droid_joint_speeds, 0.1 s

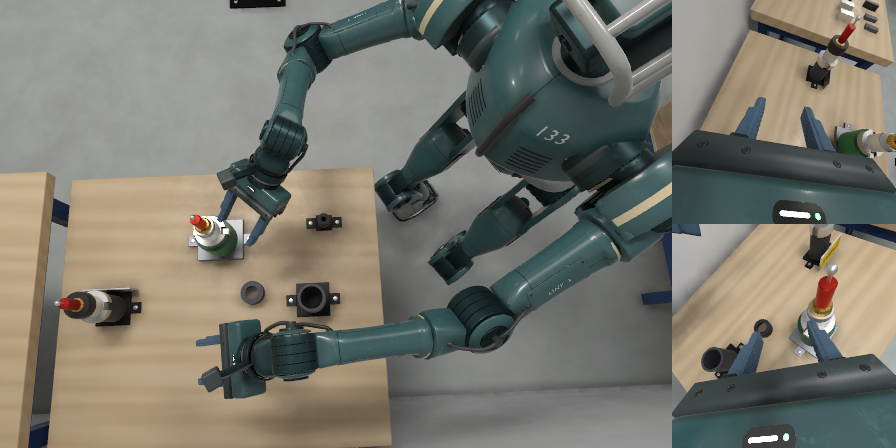R joints 50 34 -39 108 -144 81 32, 587 -161 166, 71 18 -68, 25 -97 0, 62. L joints 76 1 -43 44 -135 58 1, 754 14 209, 67 -37 -64, -48 -88 1, 50. Torso joints 368. Base. Camera 548 103 999, -13 -19 -97, -81 59 0

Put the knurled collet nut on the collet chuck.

[-0.24, -0.28, -0.30, -0.25, -0.47, -0.40, 0.11, 0.37, 0.00, 0.00, 0.00, -0.01, 0.00, 0.00, 0.00, 0.54, 0.000, 0.000, 0.000, 0.00]
